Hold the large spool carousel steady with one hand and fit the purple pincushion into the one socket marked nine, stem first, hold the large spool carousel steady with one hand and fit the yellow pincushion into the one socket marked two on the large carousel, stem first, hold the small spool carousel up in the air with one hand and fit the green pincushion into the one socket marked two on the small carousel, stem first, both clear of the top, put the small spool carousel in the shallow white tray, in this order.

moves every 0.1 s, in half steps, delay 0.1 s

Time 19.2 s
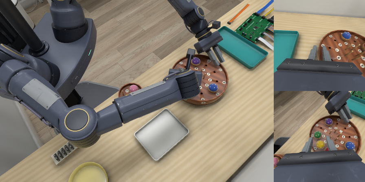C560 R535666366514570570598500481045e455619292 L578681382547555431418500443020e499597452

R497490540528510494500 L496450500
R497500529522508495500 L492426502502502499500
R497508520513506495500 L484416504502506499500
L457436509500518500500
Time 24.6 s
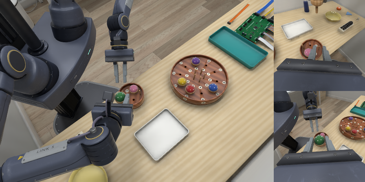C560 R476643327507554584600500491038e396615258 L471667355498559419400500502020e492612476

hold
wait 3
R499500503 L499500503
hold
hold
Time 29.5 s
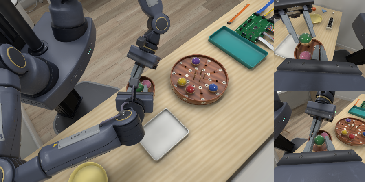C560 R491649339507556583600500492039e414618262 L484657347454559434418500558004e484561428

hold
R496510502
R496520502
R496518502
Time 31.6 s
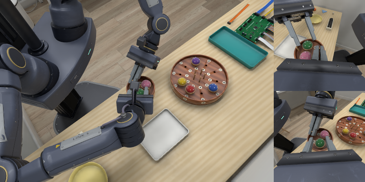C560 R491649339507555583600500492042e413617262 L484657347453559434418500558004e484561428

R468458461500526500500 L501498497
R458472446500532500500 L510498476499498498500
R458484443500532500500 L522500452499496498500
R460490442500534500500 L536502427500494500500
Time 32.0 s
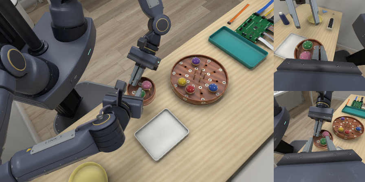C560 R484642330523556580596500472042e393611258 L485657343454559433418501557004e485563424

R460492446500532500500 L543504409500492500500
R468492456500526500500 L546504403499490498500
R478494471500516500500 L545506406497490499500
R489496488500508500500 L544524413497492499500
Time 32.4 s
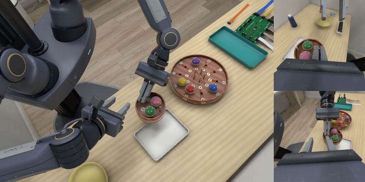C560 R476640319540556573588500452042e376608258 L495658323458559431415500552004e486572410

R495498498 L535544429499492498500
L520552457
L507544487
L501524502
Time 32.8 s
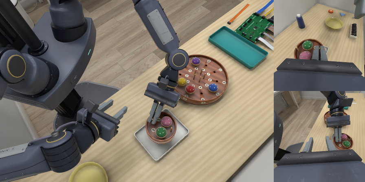C560 R476640317541556572587500450042e375608259 L501668310461559430413500549004e488585401

L500506504
L499498503
hold
L499500503
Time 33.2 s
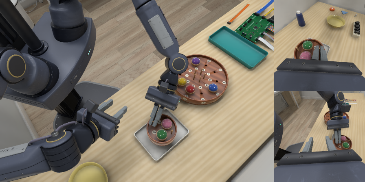C560 R475640317541556572587500451042e375608259 L501670310461559429413501549004e488585401

L499508503499500503500
L499516503
L499520503
L499518503
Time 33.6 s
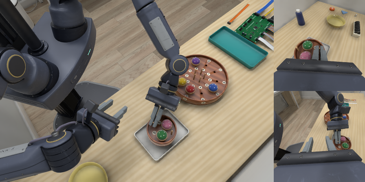C560 R476640317541556572587500451042e375608259 L501673310460559429413499549004e489589401

L499518503
L499516503500500500516
L499510503
hold
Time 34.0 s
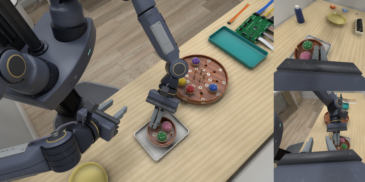C560 R476640317541556572587500451042e375608259 L501677310460559429413499549004e489591400

hold
hold
hold
hold
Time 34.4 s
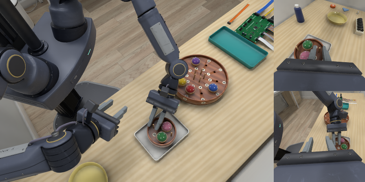C560 R476640317541556572587500451042e375608259 L501677310460559429413499549020e489591400

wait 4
L499496503
hold
L499498503
hold
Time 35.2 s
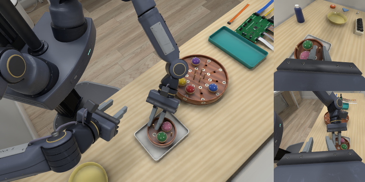C560 R476640317541556572587500451042e375608259 L501677311460559429413499549020e489591400

L500496504
L506478515
L512460527
L519448540
L524438546
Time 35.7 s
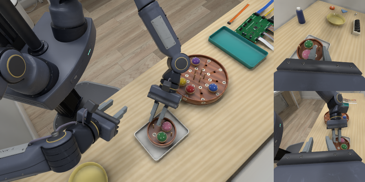C560 R476640317541556572587500451042e375608259 L504670315460559429413500548020e490585405

L527430556
L530430561500500500525
L527442551
L517460536
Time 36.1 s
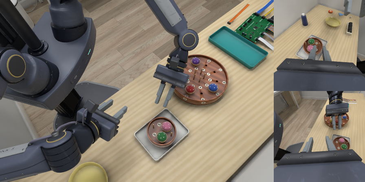C560 R475640317541556572587500451042e375608259 L511656327461559429412500548020e489575414

L508478519
L501492506
hold
hold
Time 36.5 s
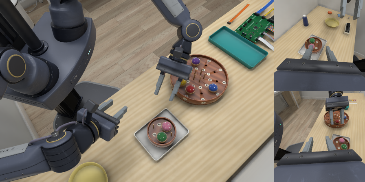C560 R476640317541556572587500451042e375608259 L512653329461559429413499548045e488573415

hold
hold
hold
hold
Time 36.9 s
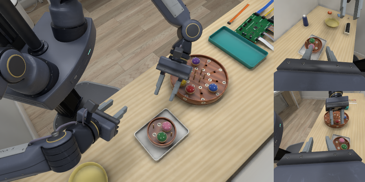C560 R476640317541556572587500451042e375608259 L512653329460559429413499548045e488573415

hold
hold
hold
hold
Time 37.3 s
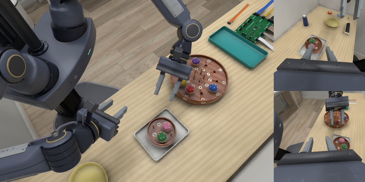C560 R476640317541556572587500451042e375608259 L512653329460559429413499548045e488573415

done
